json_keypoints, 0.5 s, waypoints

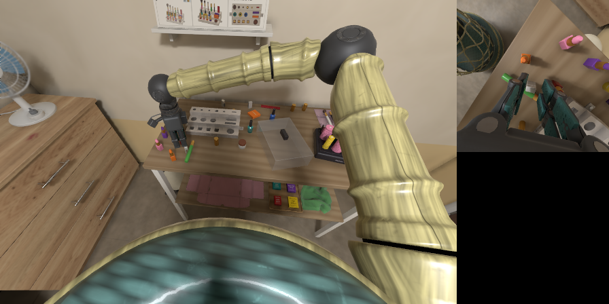R 563 297 81, 0 0 -100, 91 41 0, 29. Camera 126 13 582, 63 11 -77, 18 -98 0
{"arm": {"points": [562.1, 297.1, 200.5, 540.2, 287.2, 80.4, 585.0, 307.6, 80.7]}}

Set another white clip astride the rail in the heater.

{"arm": {"points": [561.5, 295.7, 196.4, 539.7, 285.9, 76.3, 584.4, 306.2, 76.5]}}
